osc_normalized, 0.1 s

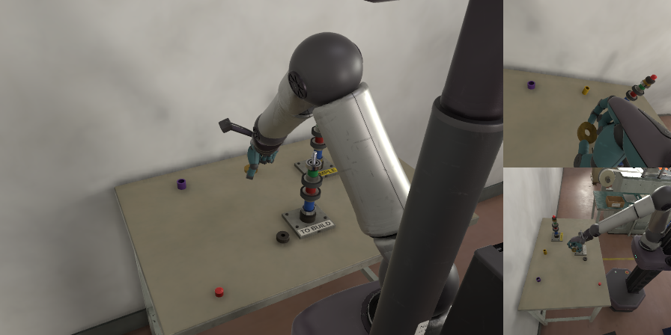R 605 72 953, 9 18 -98, 89 -46 0, 18, tips 17 24 107, 17 68 108, 6 45 63, -10 43 56, -22 42 50. Camera -259 401 1605, 77 -29 -57, -35 -94 1

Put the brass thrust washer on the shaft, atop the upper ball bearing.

[-0.025, -0.128, 0.066, 0.000, -0.001, -0.098, 0.95, 0.000, 0.000, 0.000, 0.000, 0.000, 0.000, 0.000, 0.000, 0.000, 0.000, 0.000, 0.000, 0.000, 0.000, 0.000]
